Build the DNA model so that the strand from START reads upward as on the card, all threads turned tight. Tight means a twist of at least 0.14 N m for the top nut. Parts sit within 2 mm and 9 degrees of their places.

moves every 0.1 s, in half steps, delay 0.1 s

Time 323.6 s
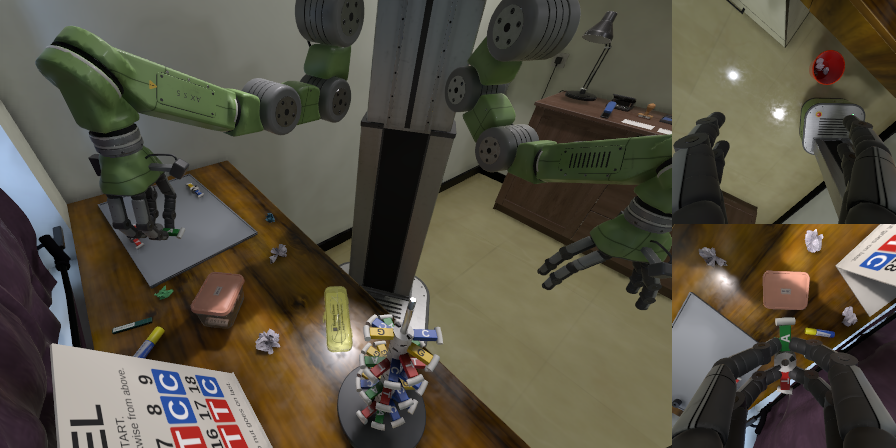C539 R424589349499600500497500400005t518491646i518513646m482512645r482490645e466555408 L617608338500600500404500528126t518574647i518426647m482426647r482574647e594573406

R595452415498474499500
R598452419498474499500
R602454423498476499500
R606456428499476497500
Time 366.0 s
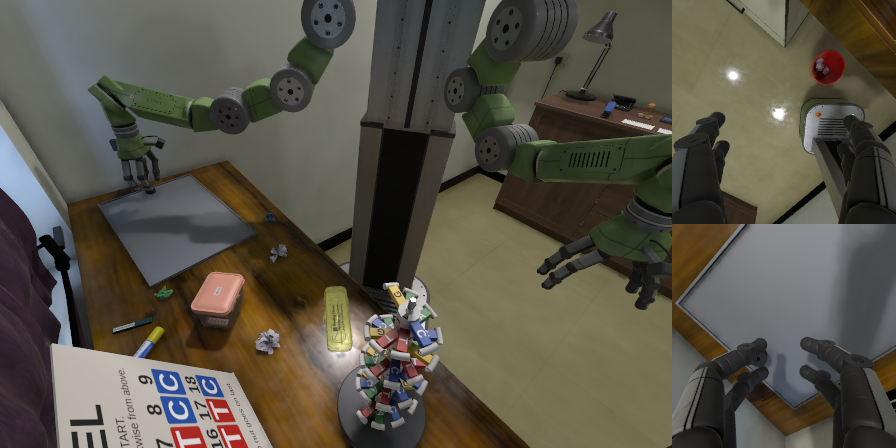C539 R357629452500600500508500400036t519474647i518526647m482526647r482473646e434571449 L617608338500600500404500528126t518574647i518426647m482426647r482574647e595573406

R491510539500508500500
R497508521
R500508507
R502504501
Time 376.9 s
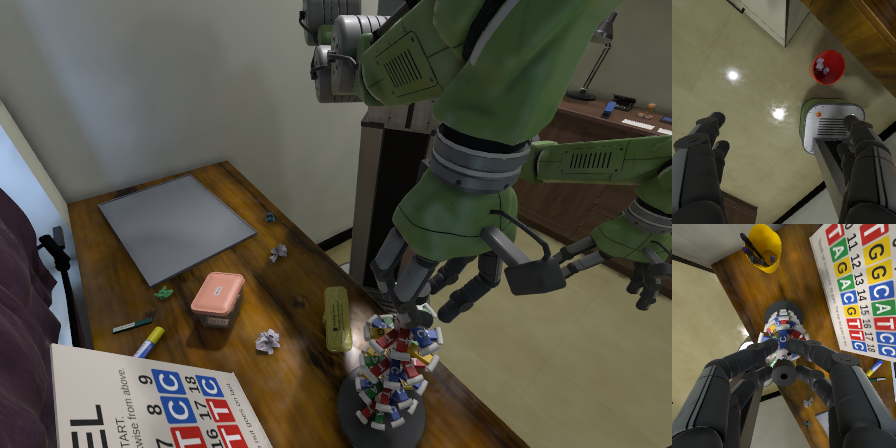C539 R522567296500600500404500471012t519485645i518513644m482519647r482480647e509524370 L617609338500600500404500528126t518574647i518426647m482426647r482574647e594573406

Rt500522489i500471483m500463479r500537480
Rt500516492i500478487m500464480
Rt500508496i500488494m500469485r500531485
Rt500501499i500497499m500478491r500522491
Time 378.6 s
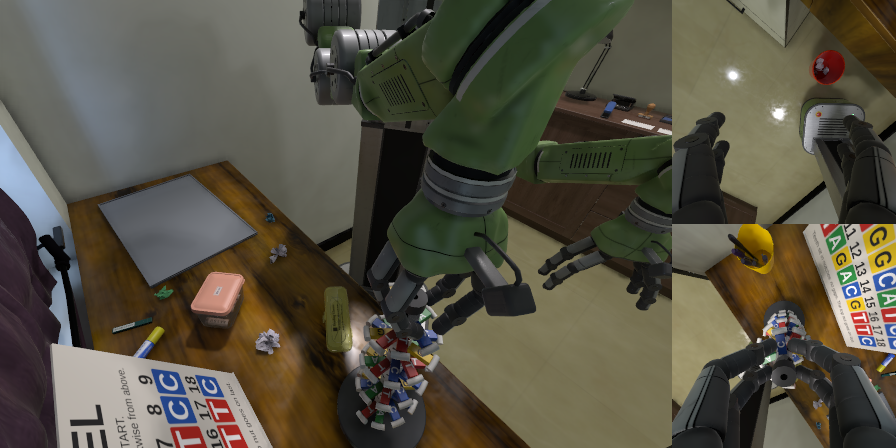C539 R522571296500600500402500481010t519486644i518512644m482519646r482480646e509528370 L618609338500600500404500528126t518574647i518426647m482426647r482574647e594573406

R483502509500604500500t500521489i500471483m500463480r500537480e493514500
R481500512500612500500t500516492i500478487m500464481r500536481e492508505
R485500514500616500500t500508496i500488494m500469485r500531485e493508508
R487500518500618500500t500502499i500497499m500479491r500522491
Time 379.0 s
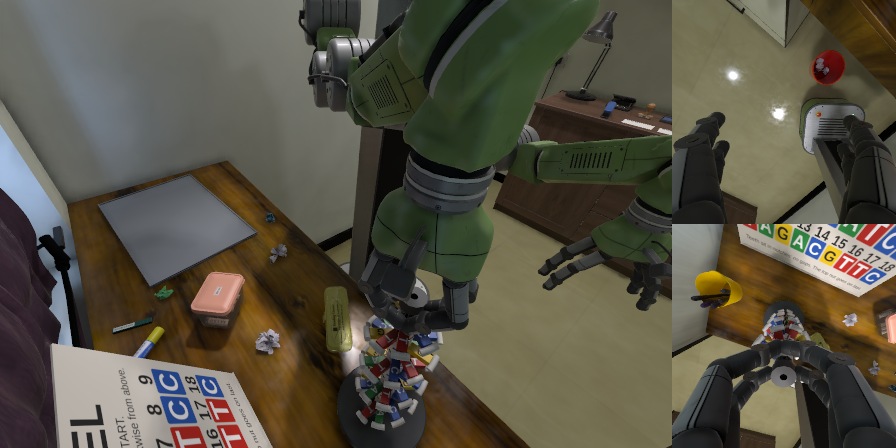C539 R518571297500600500418500558000t519493641i518503640m482518646r482480646e507531370 L617609338500600500404500528126t518574647i518426647m482426647r482574647e594573406

R490500520500618500500t500495502i500507503m500488496r500512496
R492500521502616501500t500490504i500514505m500496499r500505499
R497500521502616501500t500492503i500511504m500494498r500507498
R499500521502616501500t500506498i500493497m500480492r500521492
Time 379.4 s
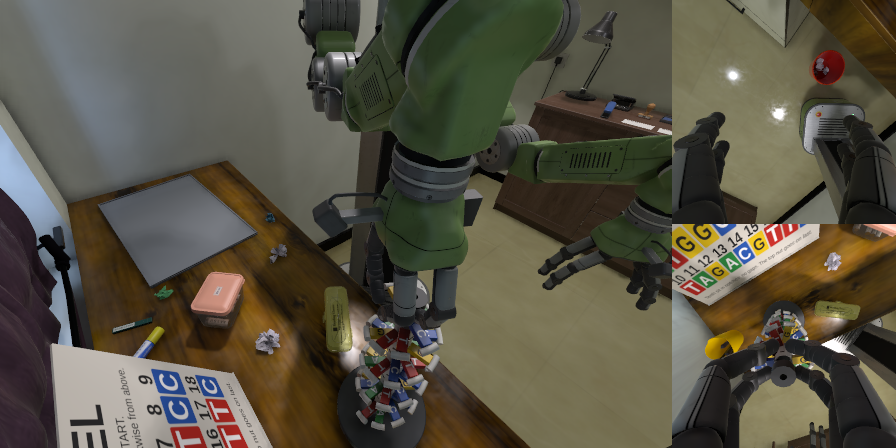C539 R516571300500600500491500600010t519486644i518512643m482519646r482479646e506535372 L617608338500600500404500528126t518574647i518426647m482426647r482574647e594573406

R505500519500616500500t500519491i500475487m500467484r500534484
R508500519500616500500t500520490i500472485m500464481r500537481
R510500518500616500500t500512494i500483490m500465482r500535482
R512500514502616501500t500505498i500493497m500474489r500526489
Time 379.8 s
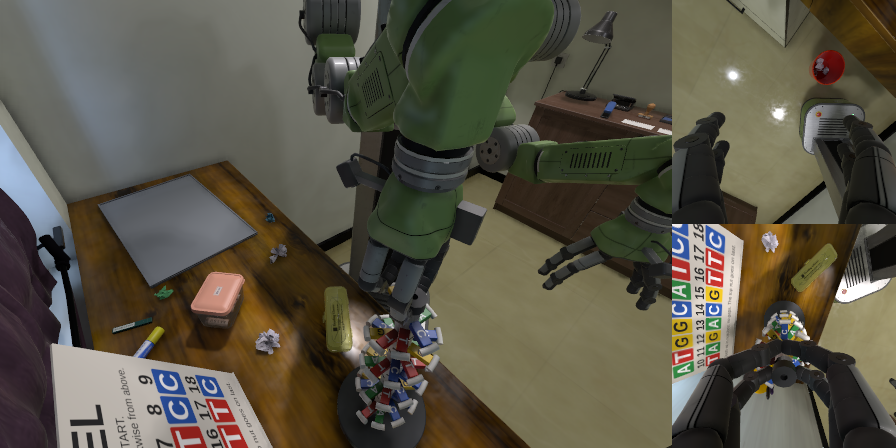C539 R518571304500600499569500572000t519493641i518503640m482518646r482481646e506537375 L617608338500600500404500528126t518574647i518426647m482426647r482574647e594573406

R515500509503616499500t500498500i500502501m500483494r500517494
R516500508501618498500t500491503i500512505m500493498r500507498
R517500503500618500500t500490503i500513505m500495499r500505499
R514500499500616500500t500499501i500502501m500486496r500514496
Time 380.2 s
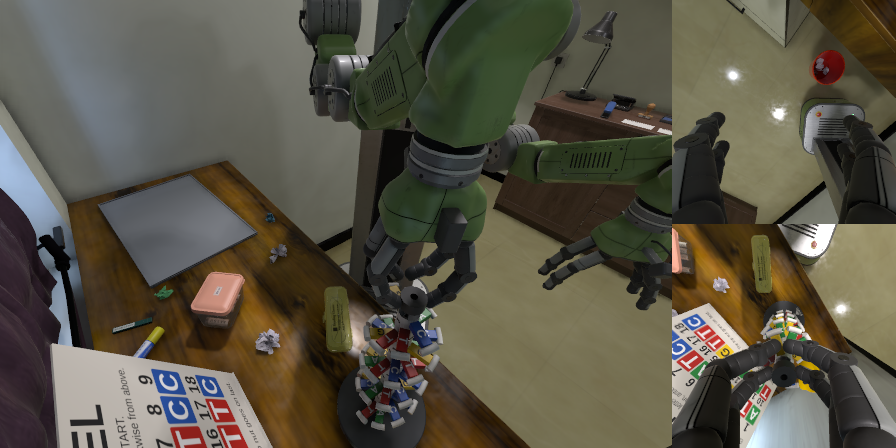C539 R521571305500600500600500506001t519490643i518507642m482519646r482480646e508537376 L618608338500600500404500528126t518574647i518426647m482426647r482574647e594573406

R515500495500616500500t500513494i500483491m500472488r500527488
R512502491500616500500t500521489i500471483m500463480r500536481
R509500489500616500500t500516492i500478487r500536481
R504500489498616499500t500508496i500488494m500469485r500531485
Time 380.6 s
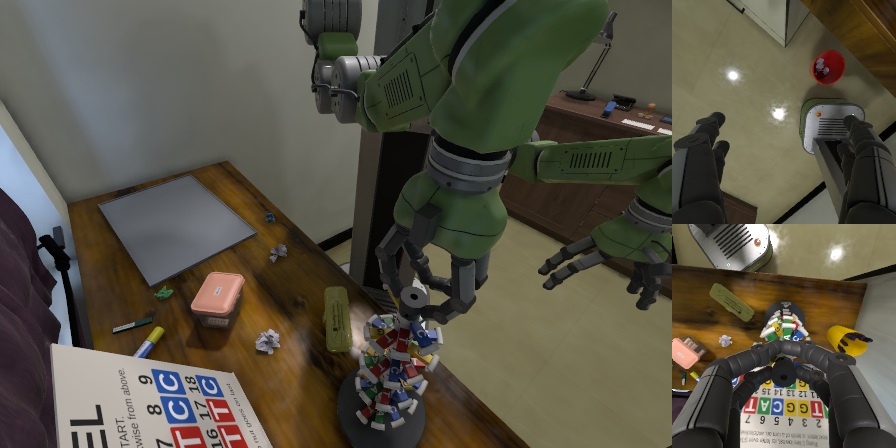C539 R525572303499600500562501422000t519493641i518503639m482518646r482481646e510537374 L618608338500600500404500528126t518574647i518426647m482426647r482574647e594573406

R501500487498618499500t500501499i500497499m500478491r500522491
R499500486498618499500t500495502i500507503m500488496r500512496
R496500488500608500500t500490504i500514505m500495499r500504499
R492500490500596500500t500493503i500511504m500493498r500506498
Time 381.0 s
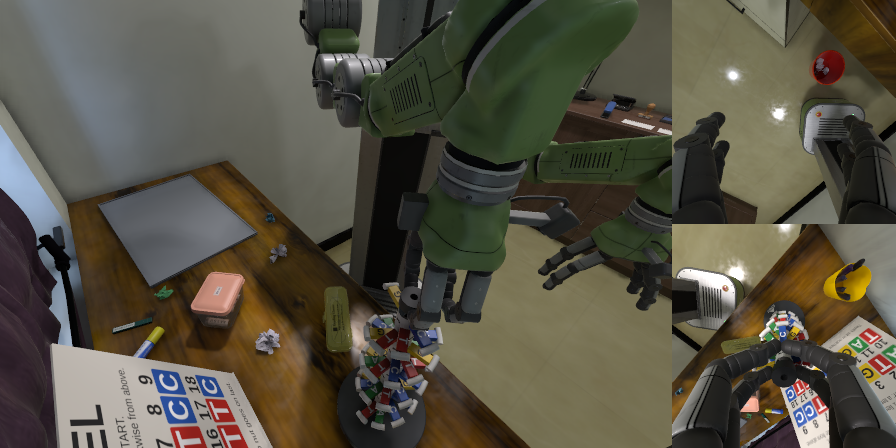C539 R526572300500600500492500400000t518491642i518505640m482519646r482481646e511537371 L618609338500600500404500528126t518574647i518426647m482426647r482574647e594573406

R492500493498572499500t500506498i500493497m500479492r500520492
R492500498498546499500t500519491i500475487m500466483r500533484
R495500501498524499500t500520490i500472485m500463480r500536481
Rt500511494i500483490m500465481r500535482
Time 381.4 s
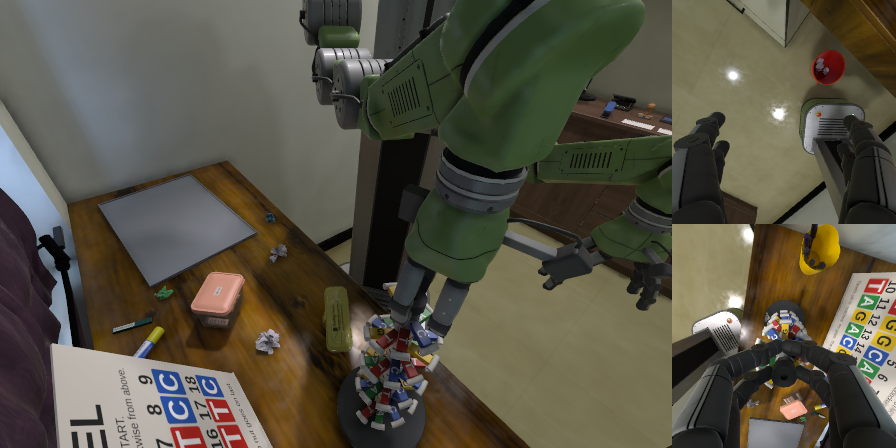C539 R525572298500600501440500420000t518493641i518504640m482519646r482481646e511537369 L618609338500600500404500528126t518574647i518426647m482426647r482574647e594573406

Rt500505498i500493497m500473488r500526489
R498498503500500500500t500498501i500502502m500483494r500517495
Rt500491503i500512505m500493498r500507498
Rt500490503i500513505m500495499r500505499
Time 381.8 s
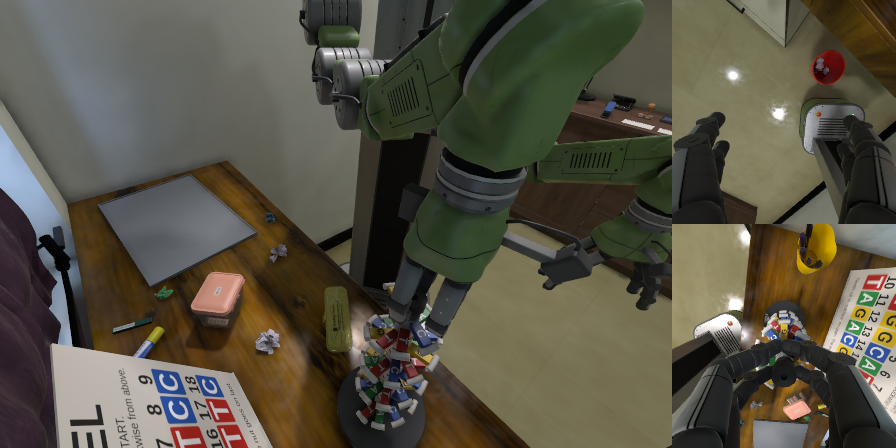C539 R524572298500600500438500421000t519491643i518505641m482519646r482480646e511537368 L617608338500600500404500528126t518574647i518426647m482426647r482574647e594573406

Rt500499500i500502500m500486495r500514495
Rt500513494i500483491m500473488r500527488
Rt500522489i500471483m500463480r500537480
Rt500516492i500478487r500536481
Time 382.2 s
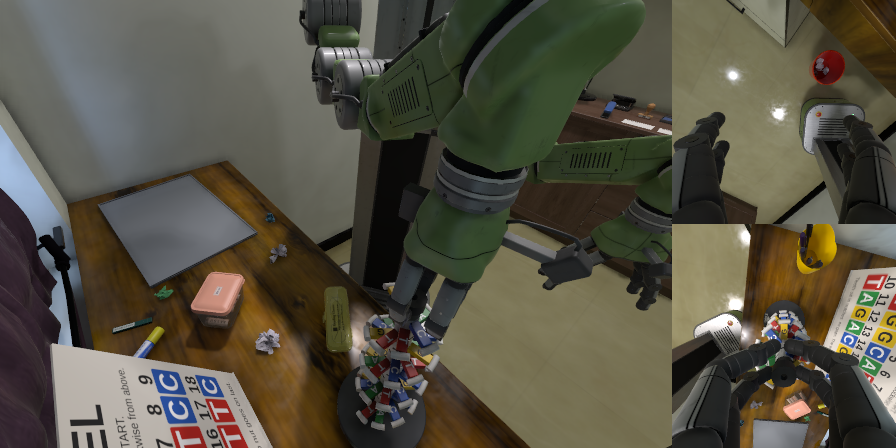C539 R524572298500600500438500421000t518492641i518504640m482518646r482481646e511537368 L617609338500600500404500528126t518574647i518426647m482426647r482574647e594573406

Rt500508497i500489495m500470486r500530486
Rt500501500i500498500m500479492r500521492
Rt500494503i500507504m500489497r500511497
Rt500492502i500509503m500491497r500509497
Rt500489502i500513504m500497498r500504498
Rt500487503i500516504m500503500r500498500
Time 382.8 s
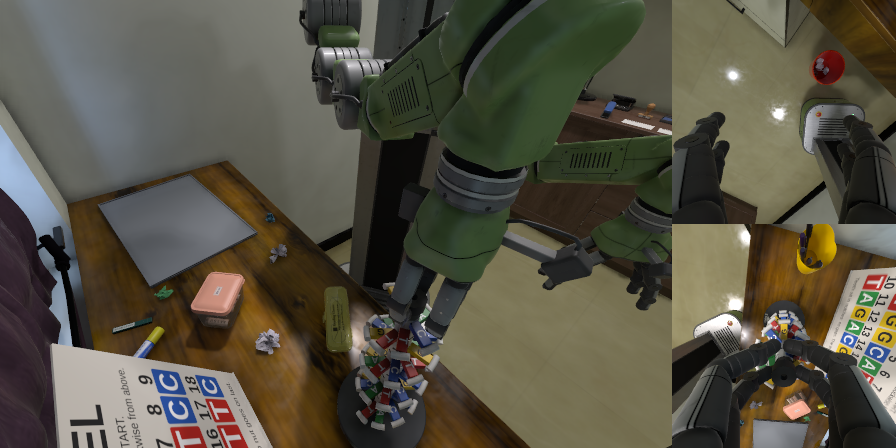C539 R524572298500600500438500421004t519488644i518509643m482519647r482480646e511537368 L617608338500600500404500528126t518574647i518426647m482426647r482574647e594573406

Rt500488502i500515503m500506500r500495500
R498500508500492500500m500506501r500495501
R496498511500474500500t500497500m500505500
R495498513500450500500i500501500m500502500
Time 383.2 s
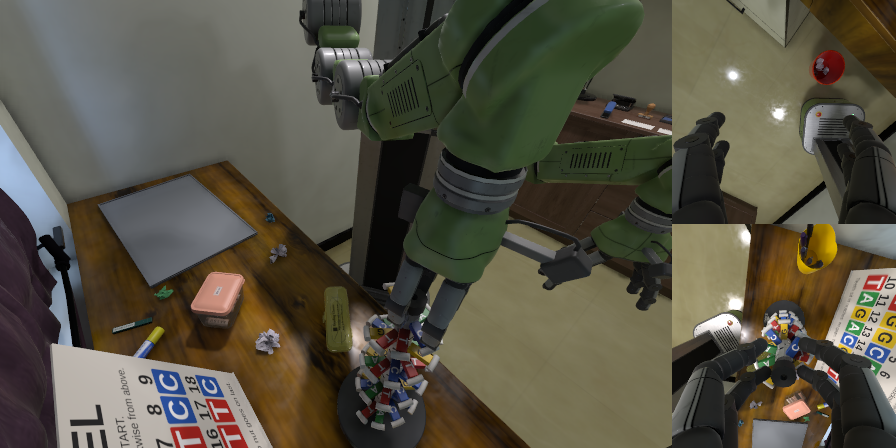C539 R524572298500600500440500420035t519474646i518525646m482524647r482476646e511537369 L617609338500600500404500528126t518574647i518426647m482426647r482574647e594573406

R493496515498424499500t500501500
R492498516500404500500
R493498515500392500500i500499500
R491496511500386500500
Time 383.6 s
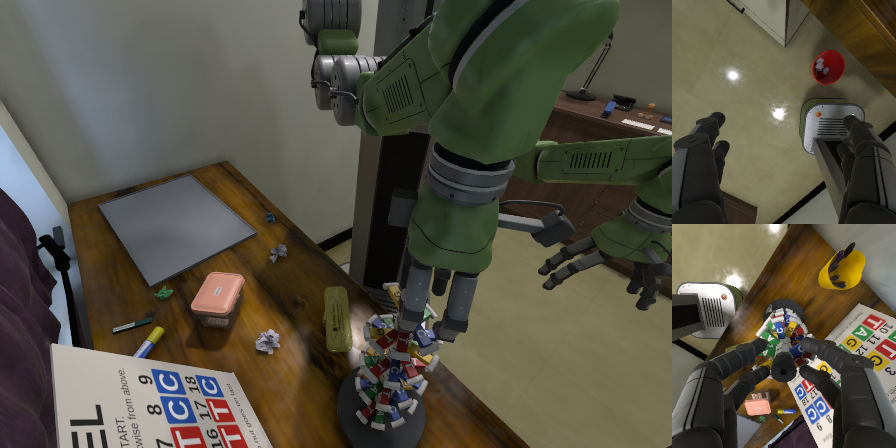C539 R523572300500600500487500401037t519474646i518527646m482526647r482474647e510536372 L617609338500600500404500528126t518574647i518426647m482426647r482574647e594573406

R489496507500384500500
R488496504502384501500
R490496501502384501500
R494494499500384500500
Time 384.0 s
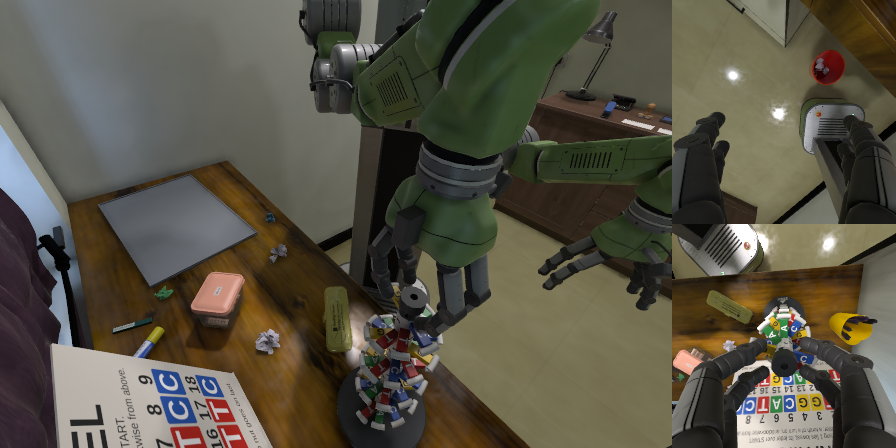C539 R522571301500600500558500418036t519474646i518526646m482526647r482474647e508532374 L617608338500600500404500528126t518574647i518426647m482426647r482574647e594573406

R497496501501384498500e498486499
R498498503500384500500e499498497
R498498503500384500500e499502497
R498498503500384500500e499500497
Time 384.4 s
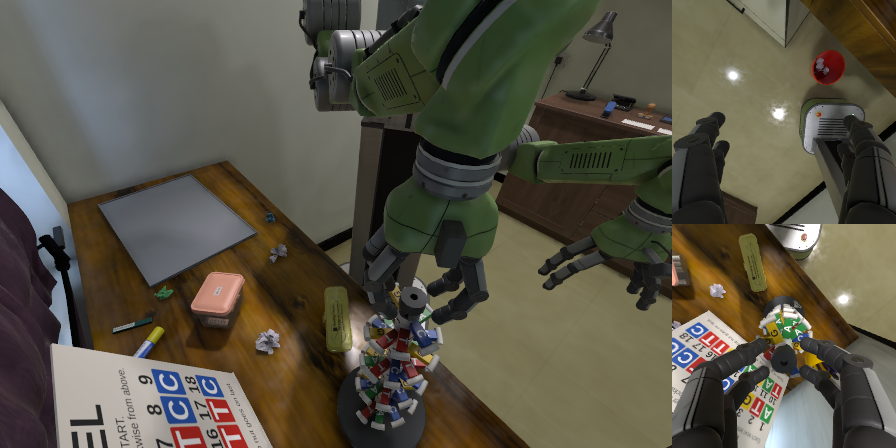C539 R521571301500600500600500501036t519474646i518526646m482526647r482474647e508529374 L617609338500600500404500528126t518574647i518426647m482426647r482574647e594573406

R498498503500384500500e499500497
R498498503500384500500e498500499
R498498503500384500500e499500497
R498498503500384500500e499500497
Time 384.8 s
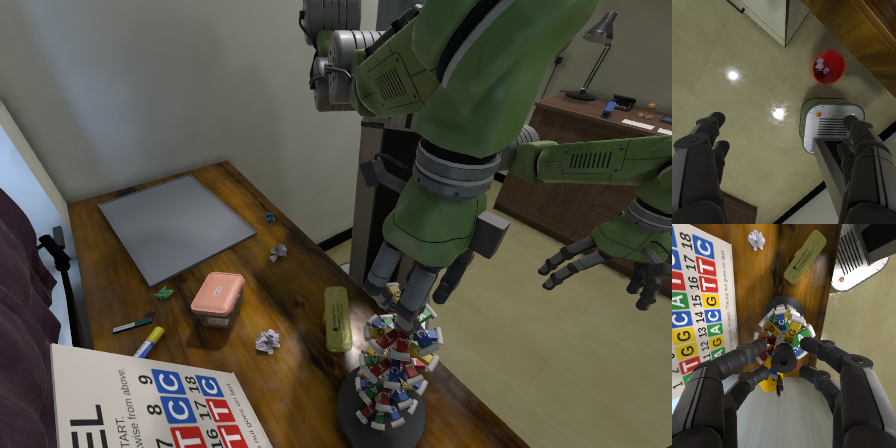C539 R521571301500600500565500576036t519474646i518526646m482526647r482474647e508529374 L617609338500600500404500528126t518574647i518426647m482426647r482574647e594573406

R498498503498384499500e498502499
R498498503498382499500e498502499
R498500503500384500500e499502497
R498500503500384500500e500500496
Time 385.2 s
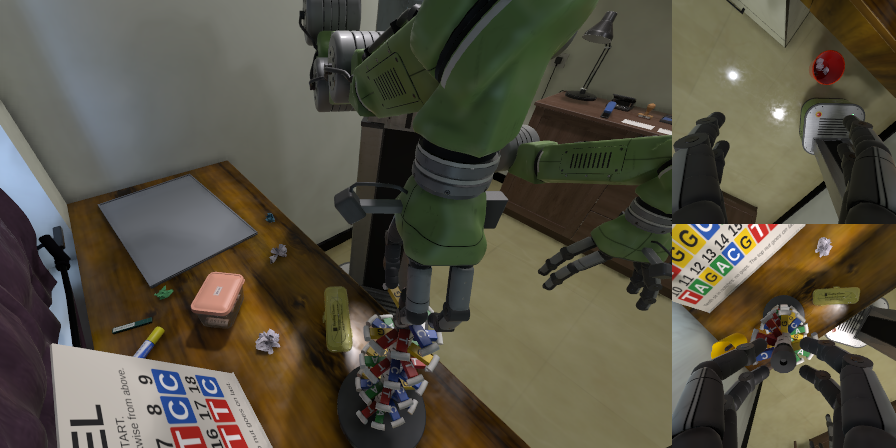C539 R521571301500600500485500599036t519474646i518526646m482526647r482474647e508529374 L617609338500600500404500528126t518574647i518426647m482426647r482574647e594573406

R499498502500384500500e501496498
R498498503500384500500e500496500
R500498504500384500500e500500500
R500498504500388500500e498502499
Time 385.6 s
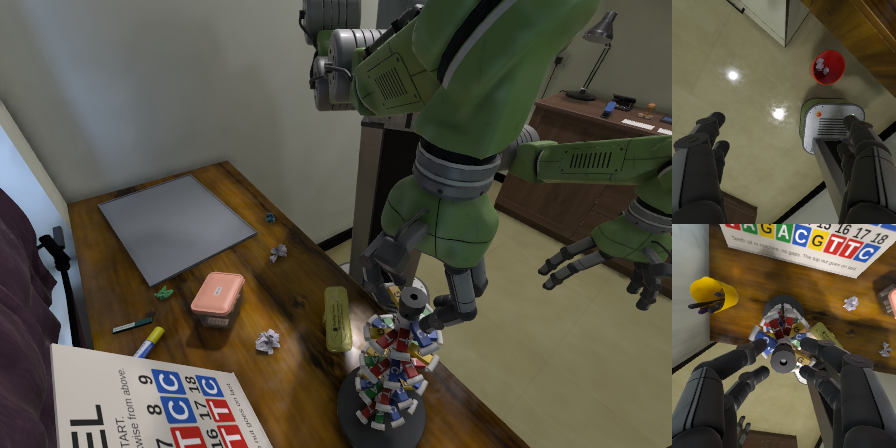C539 R521571301500600500416499554036t519474646i518526646m482526647r482474647e508528374 L617608338500600500404500528126t518574647i518426647m482426647r482574647e594573406

R498498503501400498500
R498498503501420498500
R498498503498446499500e500500500
R498498503498470499500
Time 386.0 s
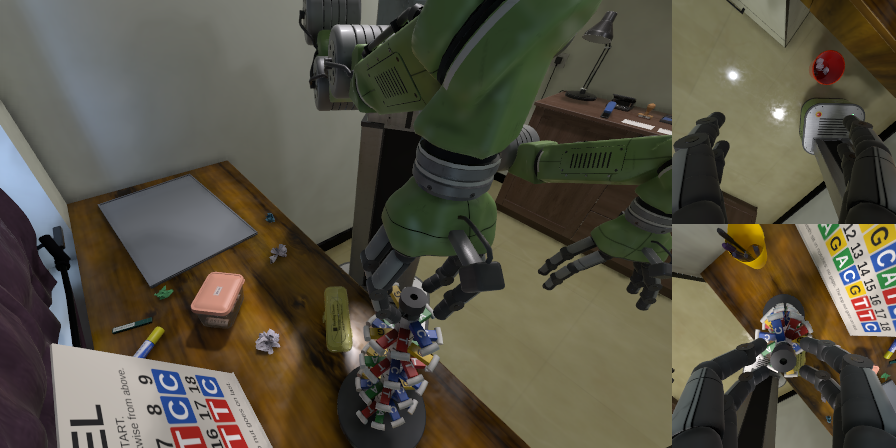C539 R521571301500600501401500484036t519474646i518526646m482526647r482474647e508527374 L617608338500600500404500528126t518574647i518426647m482426647r482574647e594573406

hold
R499496502500498500500
hold
hold
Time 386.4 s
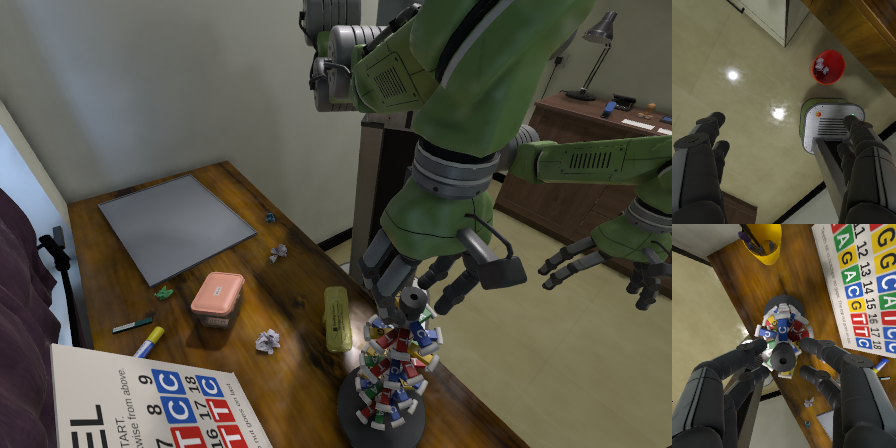C539 R521571301500600500404500471036t519474646i518526646m482526647r482474647e508527374 L617609338500600500404500528126t518574647i518426647m482426647r482574647e594574406

Rt500504500i500495500m500495500r500506499
hold
Rt500504500m500495500r500505500
Rt500504500i500495500m500495500r500504500
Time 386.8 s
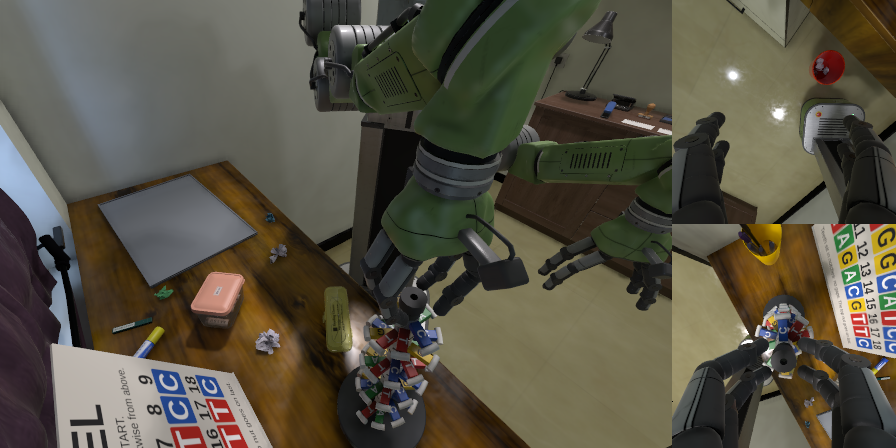C539 R521571301500600500404500471029t519477646i518522646m482523647r482478646e508527374 L617609338500600500404500528126t518574647i518426647m482426647r482574647e594574406

R498500503500502500500t500504500m500495500r500504500
Rt500504500i500496500m500495500r500505500
Rt500504500i500495500m500495500r500504500
Rt500504500m500495500r500504500
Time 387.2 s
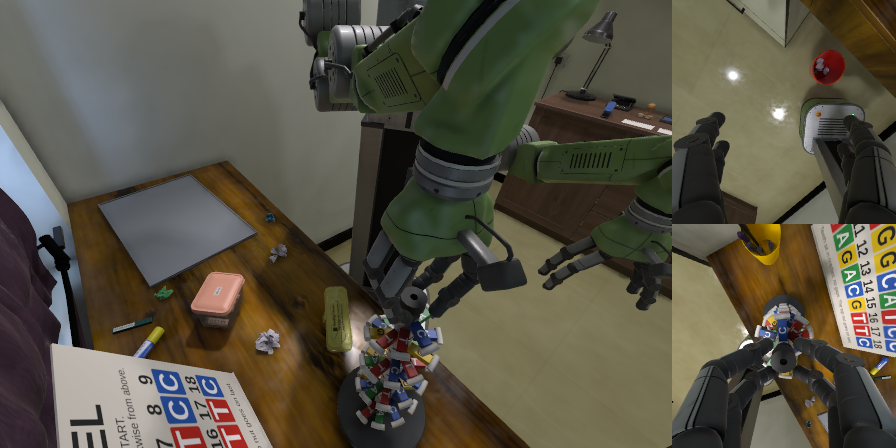C539 R521571301500600500404500472020t519482646i518518646m482517647r482483646e508527374 L617609338500600500404500528126t518574647i518426647m482426647r482574647e594574406

Rt500504500i500495500m500495500r500505500
Rt500504500i500495500m500496500
Rt500504501r500504500
R500498504500504500500t500501500i500497499m500497499r500503499
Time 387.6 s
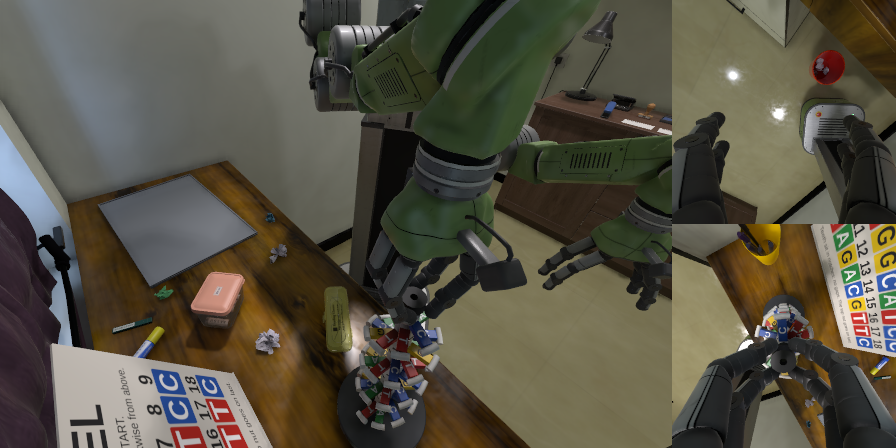C539 R521571301500600500404500472009t519487646i518512647m482512647r482487647e508527374 L617609338500600500404500528126t518574647i518426647m482426647r482574647e594573406

R498498503500518500500t500507497i500487494m500486494r500514494
R498498503500538500500t500514492i500477487m500477487r500523487
R498498503498566499500t500513493i500480489m500480489r500520489
R498496503497590501500t500512494i500483492m500485493r500517492
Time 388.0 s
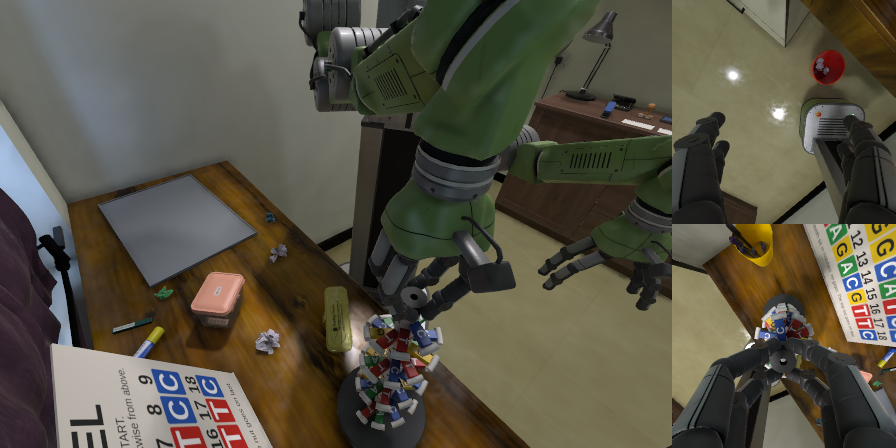C539 R521571301500600501401500486002t519490645i518508645m482506645r482492645e508528374 L617609338500600500404500528126t518574647i518426647m482426647r482574647e594574406

R500494504500606500500t499511495i500480490m500481490r500521489
R501494503500614500500t499514493i500477487m500477487r500525486e501506494
R499496502500616500500t499515492i500475485m500475485r500527484e500500496
R498496503499616502500t499513493i500477487m500477487r500524486e501496498
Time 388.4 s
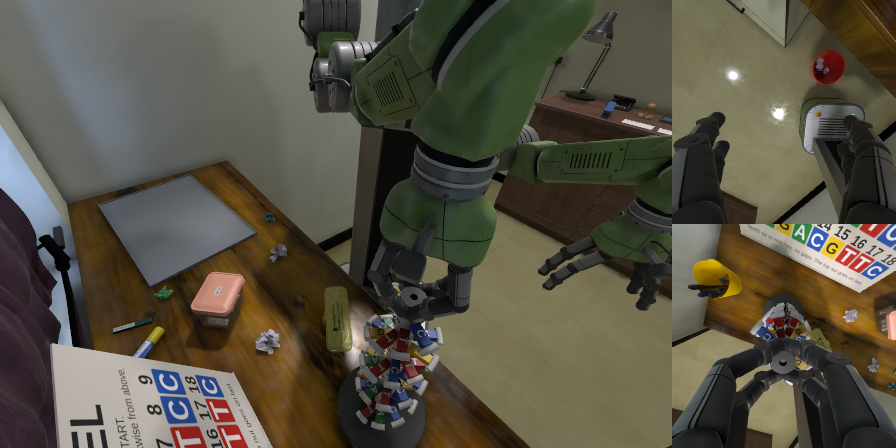C539 R521571301500600501417500556000t519494644i518505644m482504644r482493644e508532373 L617609338500600500404500528126t518574647i518426647m482426647r482574647e594573406

R498494503499616502500t499511495i500480489m500480489r500521489e501496498
R499494502499616502500t499508497i500483491m500483491r500520490e501498498
R499494502500616500500t499505498i500486493m500486493r500517492e499498497
R499496502500616500500t499503499i500490495m500490496r500513495e499498497
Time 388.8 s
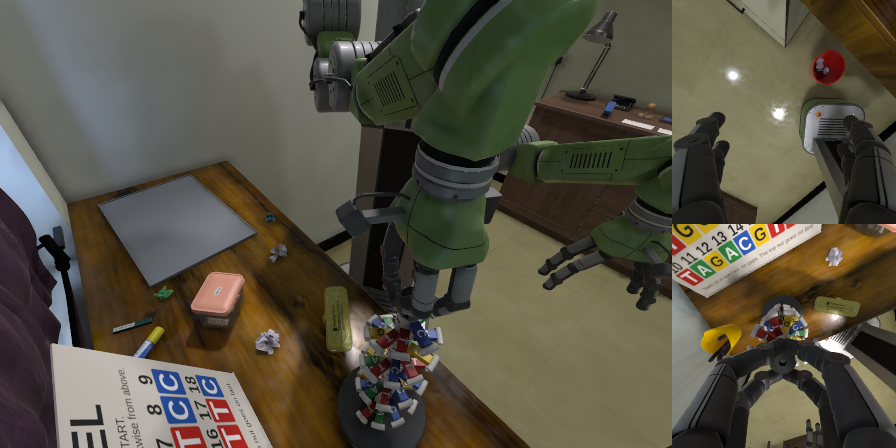C539 R521571301500600501488499599000t519497643i518504644m482504644r482493645e508532373 L618608338500600500404500528126t518574647i518426647m482426647r482574647e594573406

R496496502499616502500t499501500i500493497m500493498r500509497e499498497
R496496502499616502500t499499500i500496498m500496498r500506497e501498498
R496498502499616502500t499499501i500498499m500498499r500504498e499498497
R496498502500616500500t499498501i500499499m500499499r500502499e499498497
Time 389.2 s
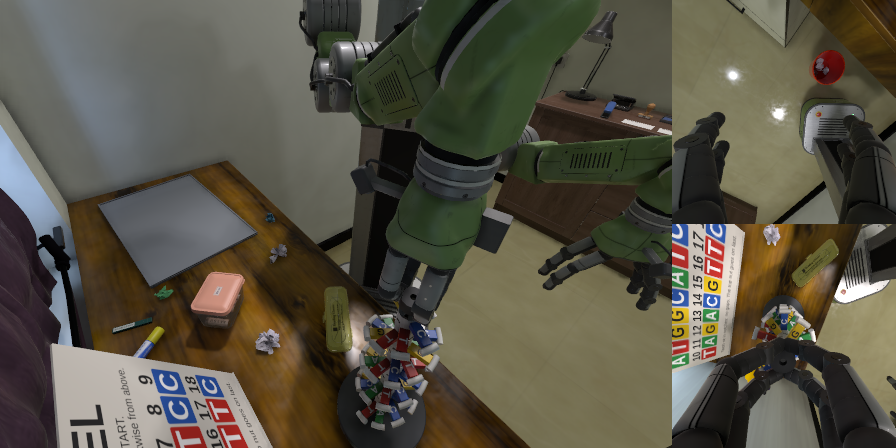C539 R521571301500600500566500575000t519495644i518505645m482505645r482493646e508532373 L618609338500600500404500528126t518574647i518426647m482426647r482574647e595573406

R496498502500616500500t499498501i500501500m500500501r500501500e499498497
R495498504500618500500t499497501m500501500e499500497
R497498505500616500500i500501500m500501500r500499500e499496497
R498498503500616500500i500501500e499498497
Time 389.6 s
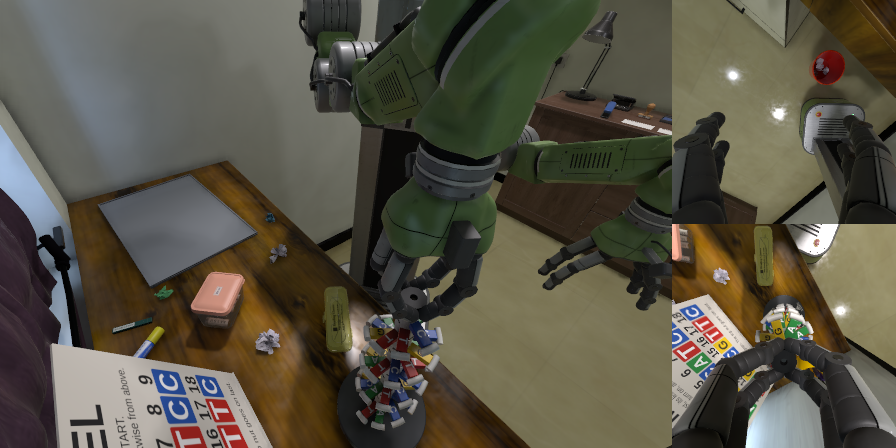C539 R521571301500600500600500499000t519494645i518507646m482507646r482493646e508532373 L617608338500600500404500528126t518574647i518426647m482426647r482574647e594573406

R498498503500616500500t500498501e499500497
R498500503500616500500e499502497
R498500503500616500500i500501500e499498497
R498498503500616500500m500500501e499500497
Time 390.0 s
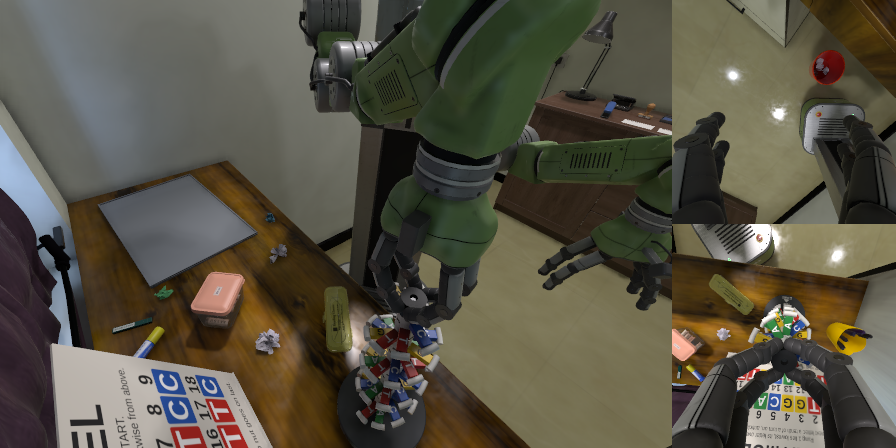C539 R521571301500600500565500424000t519492646i518508646m482509646r482492646e508532373 L617608338500600500404500528126t518574647i518426647m482426647r482574647e594574406

R498498503500618500500e498500499
R498498503498616499500
R498500503498604499500e499506497
R498500503500590500500
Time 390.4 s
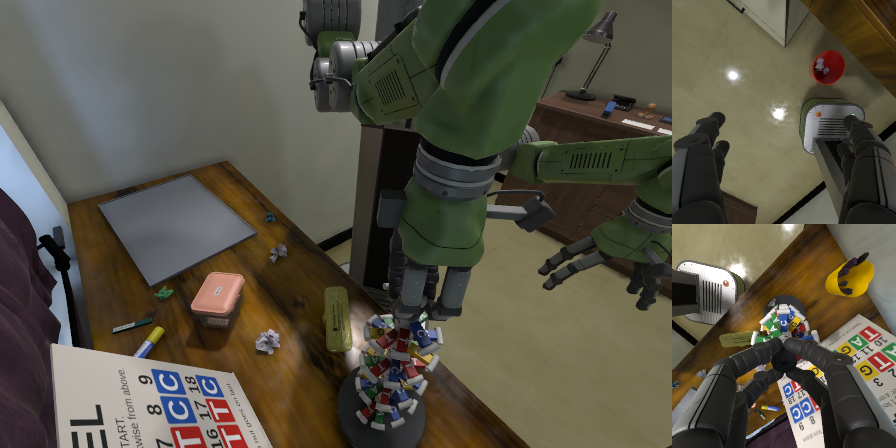C539 R521571301500600500485500401001t519491646i518508646m482509646r482492646e508533373 L617609338500600500404500528126t518574647i518426647m482426647r482574647e594573406

R498500503500564500500
R498500503500538500500
R497500505500518500500
hold
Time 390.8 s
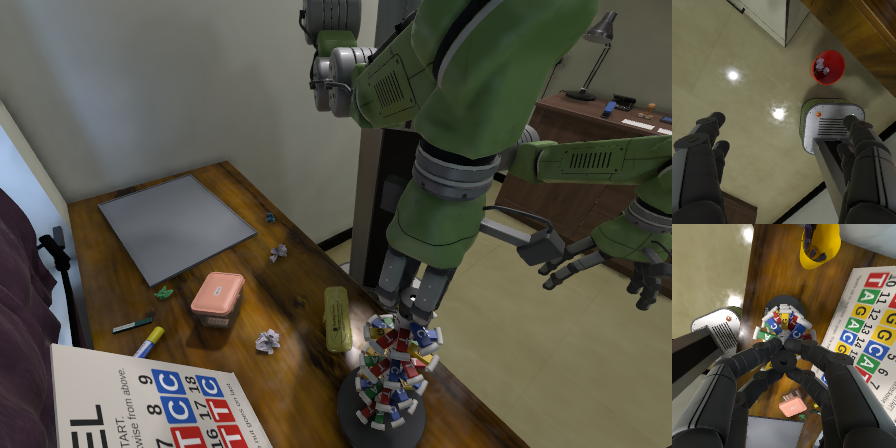C539 R521571301500600500440500420001t519491646i518508646m482509647r482492646e508534373 L618608338500600500404500528126t518574647i518426647m482426647r482574647e594573406

R498498503r500499501
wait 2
Rt499499500
Rt499498500i500503501m500502500r500498500
Rt500494500i500507501m500506500r500494500
R498500503500496500500t500493500i500509501m500508500r500492500
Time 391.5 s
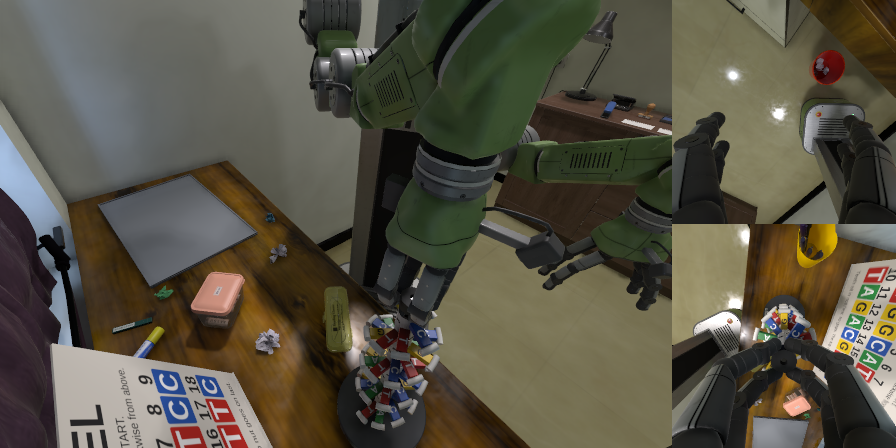C539 R521571301500600500438500421003t518490646i518509646m482509646r482490646e508534373 L617609338500600500404500528126t518574647i518426647m482426647r482574647e594573406

R498498503500482500500t500493500i500508500m500507500r500493500
R500498504500462500500t500497500
R500498504498434499500i500502500
R498500503500410500500
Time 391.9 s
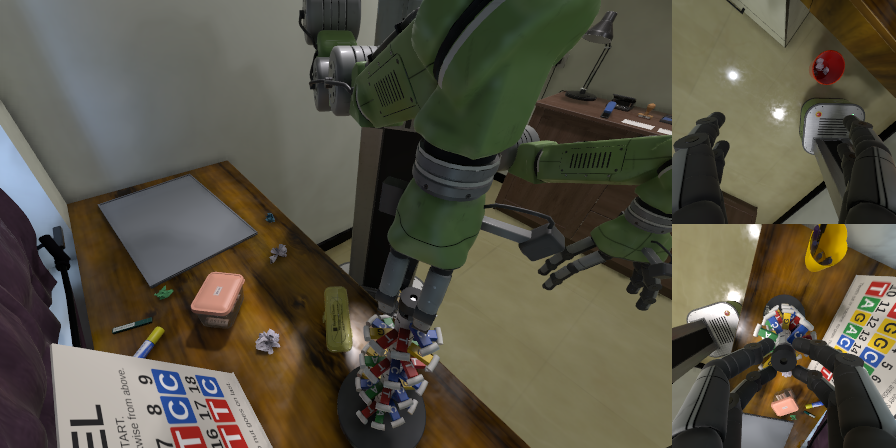C539 R521571301500600500455500411019t519482646i518518646m482517646r482483646e508533373 L617608338500600500404500528126t518574647i518426647m482426647r482574647e594573406

R498498503500394500500
R498496503500388500500
R498498503500386500500
R498498503500384500500e500492500
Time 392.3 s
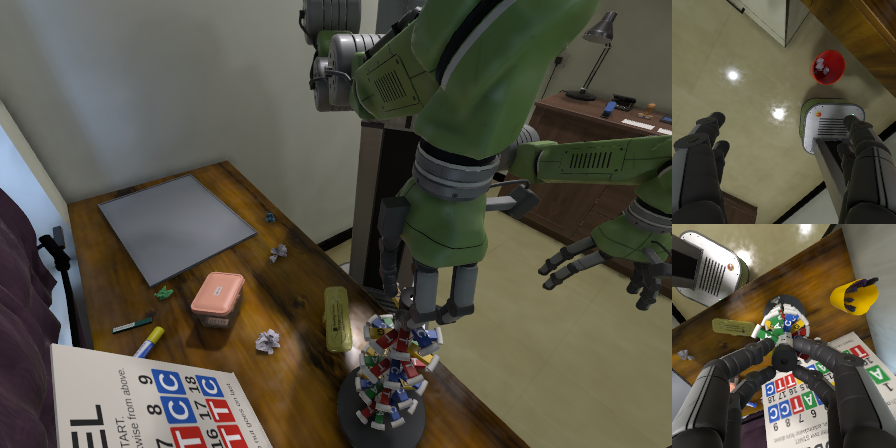C539 R521571301500600500531500405019t519482646i518518646m482517646r482482646e508530374 L617609338500600500404500528126t518574647i518426647m482426647r482574647e594573406

R500498504500384500500e499502497
R500500504500384500500e499502497
R498498503501384498500e499500497
R498498503500384500500e500500496
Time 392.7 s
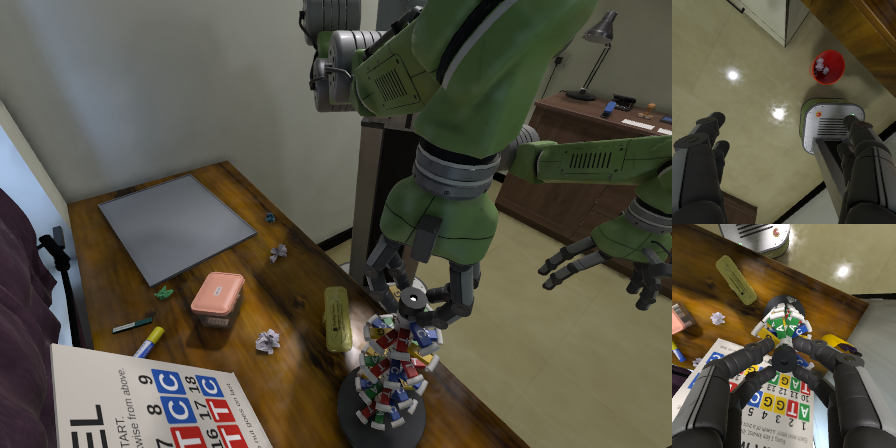C539 R521571301500600500592500461019t519483646i518518646m482517646r482482646e508529375 L617609338500600500404500528126t518574647i518426647m482426647r482574647e594573406

R498498503500384500500e500500496
R500498504500382500500e500500496
R498498503500382500500e499500497
R499498502500384500500e499500497
